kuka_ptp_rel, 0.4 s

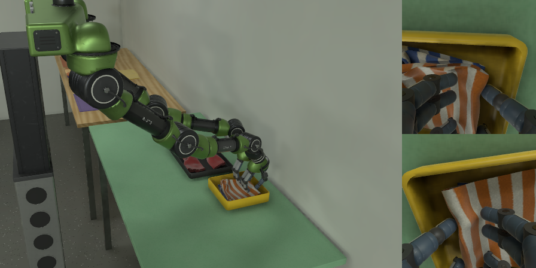R joints -16 43 36 -5 -45 -158, 720 -25 45, -10 12 -99, -99 1 10, 28, tips 0 -23 145, 12 22 146, -12 22 147. L joints -14 41 39 -1 -46 -165, 720 48 45, -11 -12 -99, 99 -4 -11, 28, tips 0 23 145, 12 -22 146, -12 -22 147. Torso joints 733. Base. Camera -58 -1382 1014, 33 84 -43, 93 -36 3

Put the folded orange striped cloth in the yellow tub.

R: PTP_REL {A1 0.02, A2 -0.59, A3 3.32, A4 -0.28, A5 -1.54, A6 -0.14}
L: PTP_REL {A1 0.09, A2 -0.34, A3 2.80, A4 -0.46, A5 -1.40, A6 0.29}
